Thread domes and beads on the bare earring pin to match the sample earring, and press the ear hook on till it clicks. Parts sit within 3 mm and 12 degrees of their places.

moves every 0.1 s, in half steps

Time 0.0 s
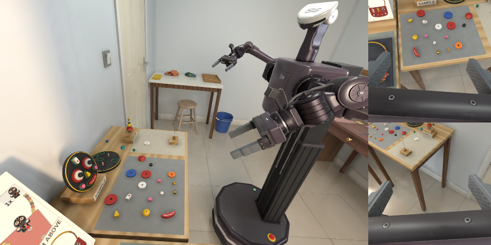C528 R567552559432547445436498577110e682542563 L540570351424564511522509597110e663539326

R502498499 L502500499
R502494499 L502496499
R502484499e500486500 L502484499e500486500
R502472499e500472500 L502470499e500472500
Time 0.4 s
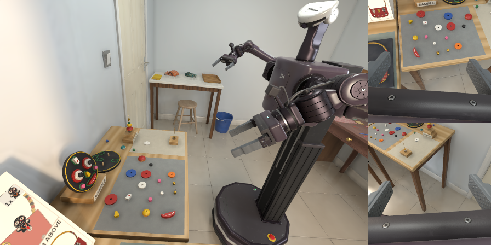C528 R567550559432548444436498577110e682541563 L540567351424564511522509597110e663538326

R502458499e500462500 L502458499e497460499
R502454499e498462501 L502454499e497462499
R502462499e498466501 L502462499e499468498
R502462499e500464500 L500462500e497464499
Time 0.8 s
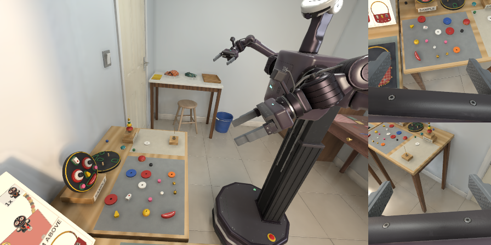C528 R567541559432548445436498577110e681532563 L540558351424564511522509597110e663530326

R502462499e500464500 L502464499e500464500
R502462499e500464500 L502464499e500464500
R502464499e500464500 L502464499e500464500
R502462499e500462500 L502462499e500462500
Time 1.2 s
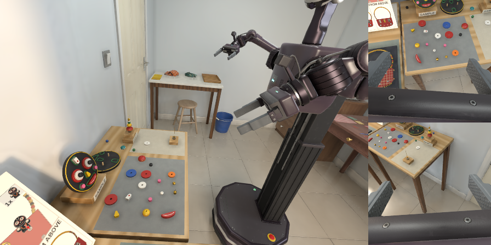C528 R567532559432548445436498577110e681524563 L540550351424564511522509597110e663522326

R501462497e500462500 L502462499e500462500
R502460499e500460500 L502460499e500458500
R502458499e500458500 L502458499e500458500
R502462499e502458499 L502462499e503458501
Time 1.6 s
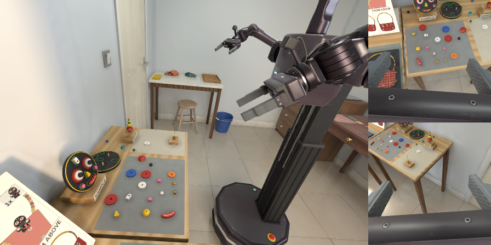C528 R567523559432548445436498577110e681515563 L540541351424564511522509597110e663513326

R502474499e503464497 L502474499e503462503
R502488499e502482499 L502488499
hold
hold
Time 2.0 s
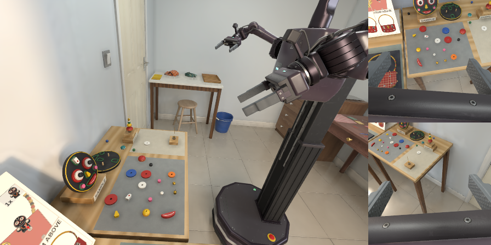C528 R567521559432548445436498577110e682511563 L540539351424564511522509597110e664507326

hold
hold
hold
B503493500
B508481500
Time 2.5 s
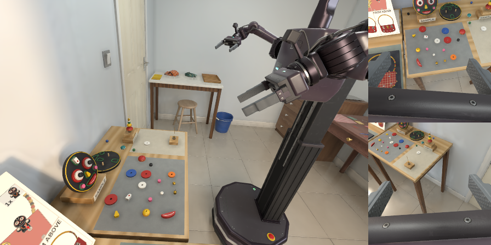C528 R567520560432548445436497577110e681511564 L539539352424564511522509597110e663507328

B514468500
B519457500
B522451500
B522451501
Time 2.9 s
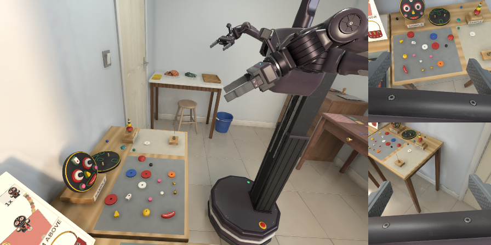C528 R559522582432547444436498577110e675510582 L532538374424564510522510597110e657507345

R500498496 B520455501
B516464500
B511476500
B504490500
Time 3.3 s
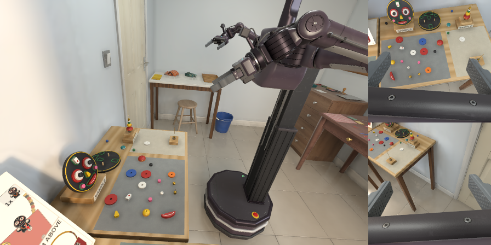C528 R554522597432547444436498577110e669511599 L527538389424564510521510597110e652507363

hold
hold
hold
hold
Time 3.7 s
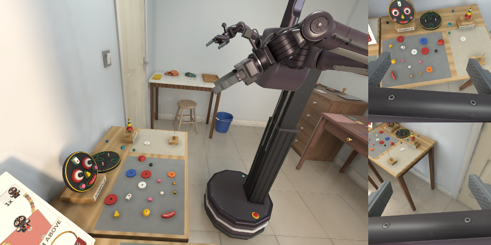C528 R555521594432548445436497577110e669511599 L528539386424564511521509597110e652507363

hold
hold
hold
hold
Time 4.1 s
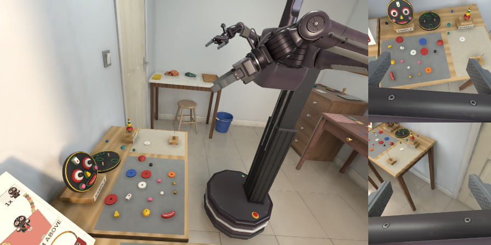C528 R554521596432547444436498577110e669511600 L527539388424564510521510597110e651507363

hold
L479512502500500500460
L454528508502500499460
L433546509503498501460
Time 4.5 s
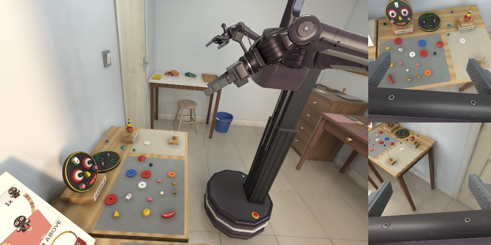C528 R555521596432547444436498577110e669511600 L521543388424564511521509597110e646506360

L424562509
L428572514503498501460
L435578520503498501460
L445582528503498501471
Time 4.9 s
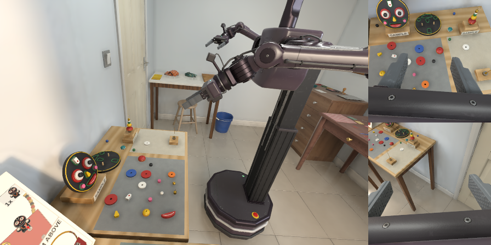C528 R554521595432548444436498577110e669511600 L504560392424564511520507598054e628505354

L451584533
L450584531503500501500
L446584528503498503500
L444586522
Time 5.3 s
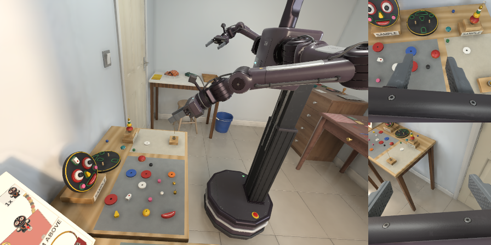C528 R554521595432548444436498577110e669511599 L492579399423563512519505598047e609509353

L443586520503498501500
L443584518
L443584518503500501500e415536525
L445584520503500503500e419534530
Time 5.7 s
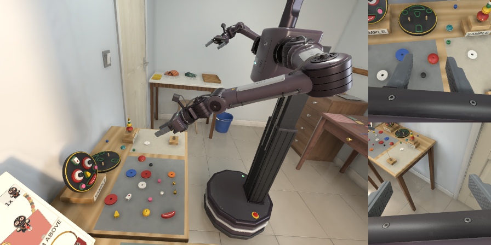C528 R554521595432548444436498577110e669511599 L479598404423563513519503598047e591517357

L445584518503498503500e422542537
L446586517503498501500
L447588519503498501500
L449588518503498501500
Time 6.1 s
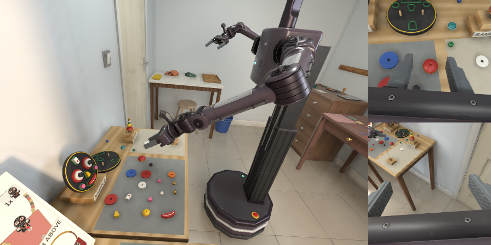C528 R554521595432548444436498577110e669511599 L466618408423562513518501598047e575527366

L453584517
L465570510503500501500
L481552506
L494526500
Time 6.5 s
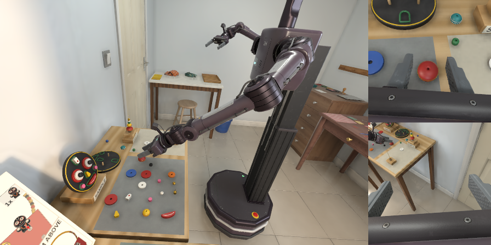C528 R554521596432548444436498577110e669511599 L459632410423562514518500598047e566538377

hold
L501498497
hold
L500500500
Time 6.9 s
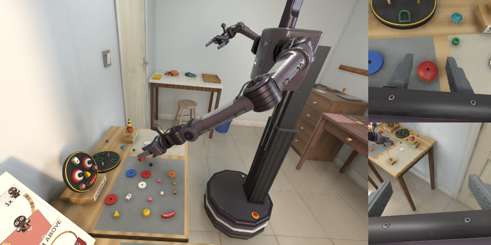C528 R554521596432547444436498577110e669511599 L459632410422562514518500598047e565539378

L499514498500498500500
L497526499
L497526499
L501522497
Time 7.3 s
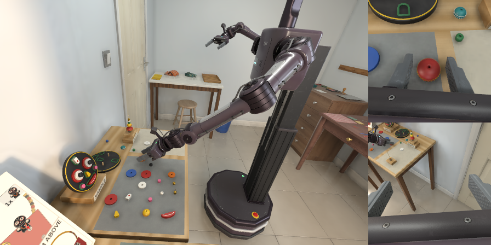C528 R554521596432548444436498577110e669511599 L458637410422562513517500599047e564542381

L504514499
L502506499
L502502499
hold
L502500499500500500460
L502500499500500500460
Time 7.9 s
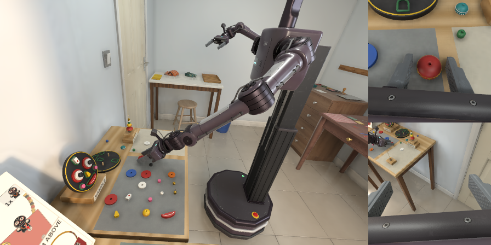C528 R554521596432548444436498577110e669511599 L458639410422562513517500599047e564543383

L502498499500500500460
hold
hold
L501498497500500500460
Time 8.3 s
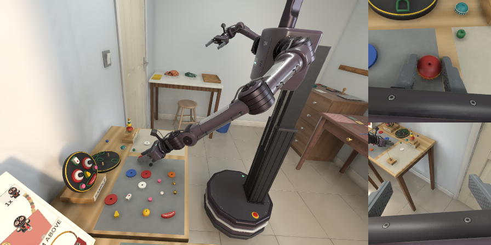C528 R554521596432548444436498577110e669511599 L458639410423562513517500599034e564543383

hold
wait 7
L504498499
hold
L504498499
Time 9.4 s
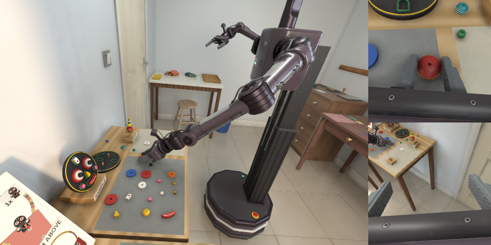C528 R554521596432548444436498577110e669511599 L458639410423562513517500599034e564543383

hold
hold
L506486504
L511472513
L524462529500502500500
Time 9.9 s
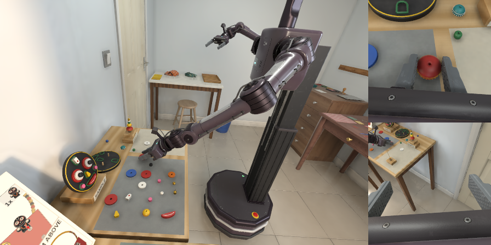C528 R554521596432548444436498577110e669511599 L460636412423562513517500599034e565541380

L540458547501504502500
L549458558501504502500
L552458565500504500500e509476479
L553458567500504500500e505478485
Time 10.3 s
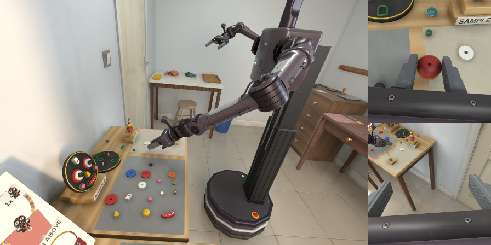C528 R554521595432547444436498577110e669511599 L470627424423561515520500598034e568536374

L554460567500506500500
L555460568
L554460567500504500500
L553462567502504499500
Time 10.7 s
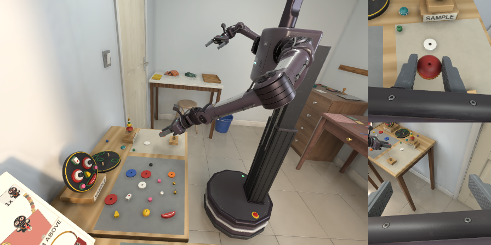C528 R554521596432547444436498577110e669511599 L482618439423562518523500597034e570533371

L550464562502504499500
L541470550500504500500
L529478534
L516490517
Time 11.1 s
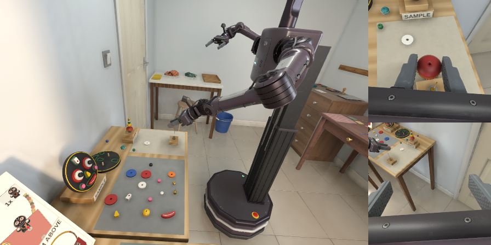C528 R554521596432547444436498577110e669511599 L490612451424562520525500597034e570532371

hold
hold
hold
L501498497
L504498499
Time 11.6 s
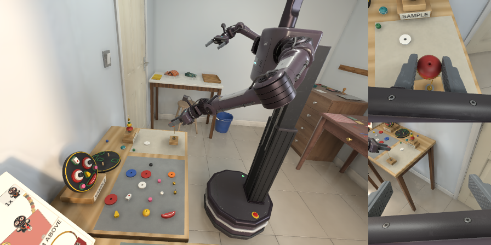C528 R554521596432548444436498577110e669511599 L491612451424562520525500597034e570532371

L517500500500502500500
L530506501
L526510500
L513516499
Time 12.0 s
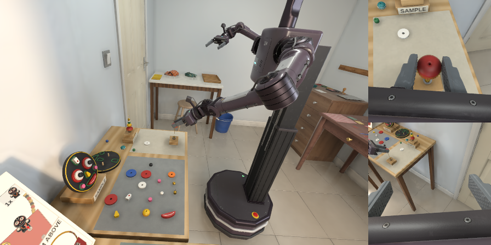C528 R554521596432547444436498577110e669511599 L496613452424562520526500597034e571533371

L504520500
L502524499
L501534497
L501546497
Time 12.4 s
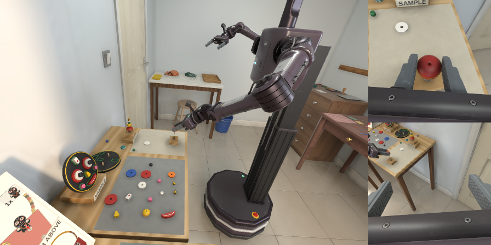C528 R554521596432548444436498577110e669511599 L495621452424562521526500596034e570536373

L504550499e488520520
L504546499e487518520
L502532499
L502518499
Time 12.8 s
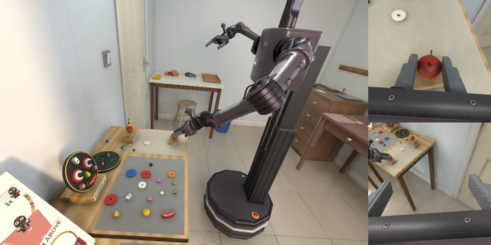C528 R554521596432548444436498577110e669511599 L495629452424562521526500597034e568540377

hold
hold
L501498497
hold
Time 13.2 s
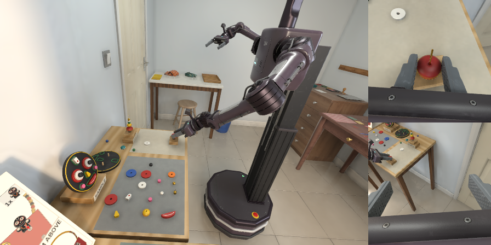C528 R554521596432547444436498577110e669511599 L496630452424562521526500596034e568540377

hold
hold
hold
L501500497500500500515
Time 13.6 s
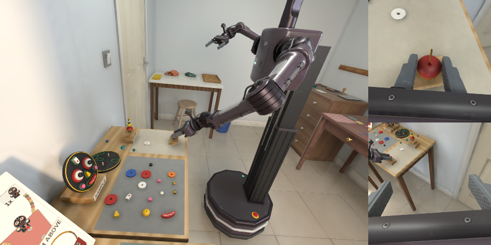C528 R554521596432547444436498577110e669511599 L496630452424562520526500596034e568540377

L501500497500500500513
L502498499
hold
hold
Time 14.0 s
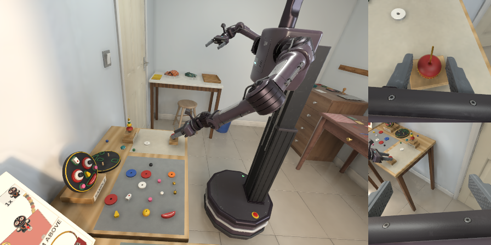C528 R554521596432547444436498577110e669511599 L495630452424562520526500596047e568540377

hold
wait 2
L501474497
L501448497
L502436499500496500500
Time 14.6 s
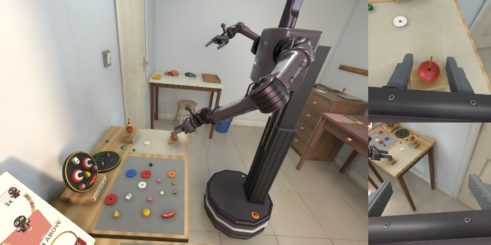C528 R554521596432547444436498577110e669511599 L495623452424562520526500597047e569538375

L502442495500492500477
L502460478500492500500
L505482457500492500500
L506498429502488499500
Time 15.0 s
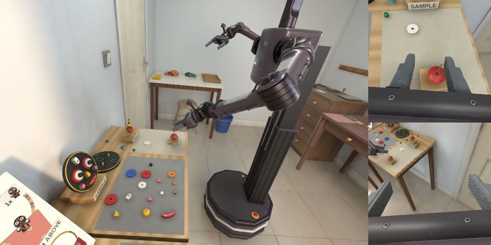C528 R554521596432547444436498577110e669511599 L496615445423562515519500598034e572533370

L508506406502482499500
L507512394499480498500
L508514391499482498500
L507516392499482498500
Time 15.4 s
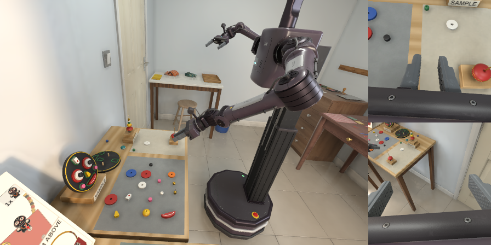C528 R554521595432547444436498577110e669511599 L497618422423563504505500600024e581529363

L507518392499480498500e527476481
L507518394500480500500
L507520392500480500500
L510522395501482497500
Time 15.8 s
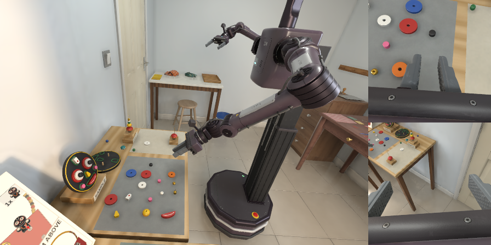C528 R554521596432548444436498577110e669511599 L498623398424564492490500599024e587525359

L510522399501482497500
L507522415499484498500
L506520433500488500500
L505516448500490500500
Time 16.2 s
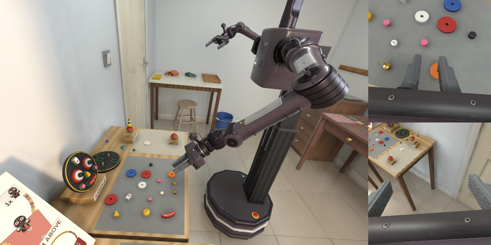C528 R554521595432548444436498577110e669511599 L500628381426565485479499598024e591524358

L503514460500492500500
L503518469500492500500
L504520477499494498500
L504512488
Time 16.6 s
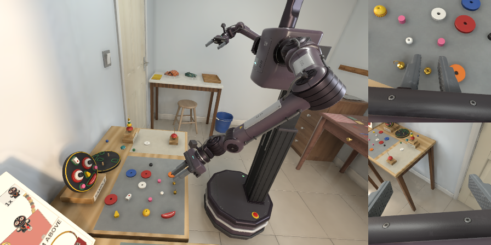C528 R554521595432548444436498577110e669511599 L500632375427566481474500597024e590526358

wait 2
L502498499
L502500499
L500514500
L499528503500498500500
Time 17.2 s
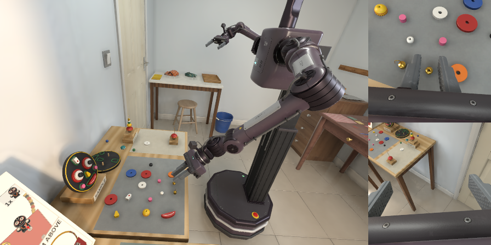C528 R554521595432548444436498577110e669511599 L500633374427566481474500597024e589527359

L499530503
L500522500
L502514499
L504508500
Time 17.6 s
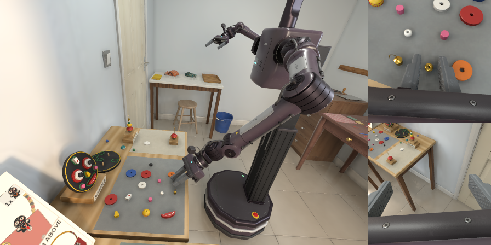C528 R554521595432548444436498577110e669511599 L499639375427566480473500596024e587530361

hold
hold
L500498500500500500476
hold
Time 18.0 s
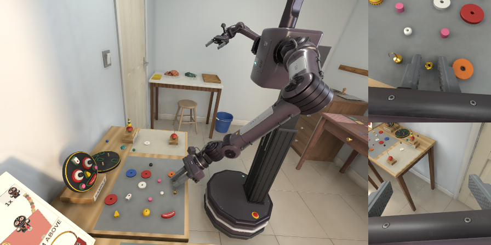C528 R554521595432548444436498577110e669511599 L500639375427566480474500596024e587530361

hold
hold
hold
hold
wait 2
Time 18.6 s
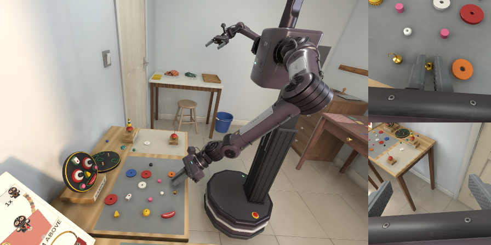C528 R554521595432548444436498577110e669511599 L499639375427566480474500596011e586530361

L504478509500504500500
L503456523500508500500
L501448551501514502500
L501448579501518502500
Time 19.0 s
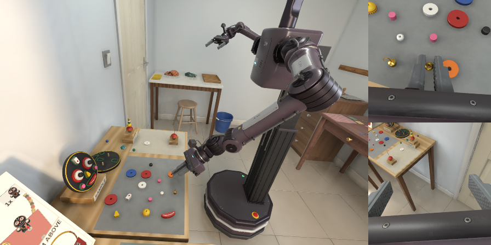C528 R554521595432548444436498577110e669511599 L500632381426566485480500598011e589526359

L503454594500520500500e493484498
L502462598500520500500e488492503
L502466603500520500500
L506472601500520500500
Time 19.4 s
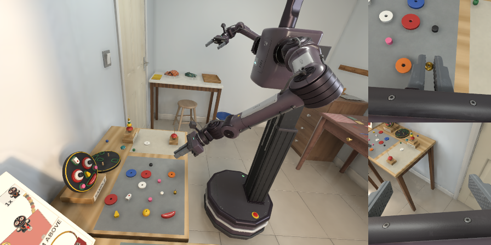C528 R554521596432548444436498577110e669511599 L500623403425566496495500600011e588525359

L504470602501520502500
L504472602500520500500
L504474602500520500500
L502476603502520499500
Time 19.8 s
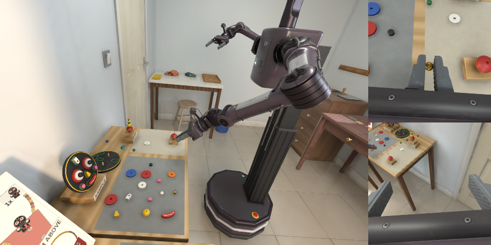C528 R554521595432548444436498577110e669511599 L501617426425565507510500599011e583527362

L504478602502520499500e460512524
L503478595500518500500
L503482578500514500500
L504488554500510500500
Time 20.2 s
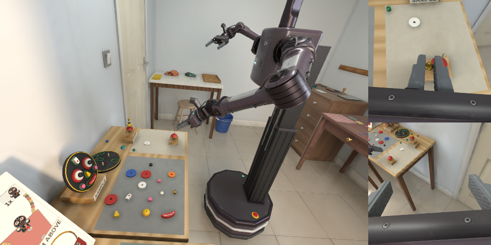C528 R554521596432548444436498577110e669511599 L501613447427566517523500597011e575530367

L502494527
L503498507
L503500497502502499500
hold
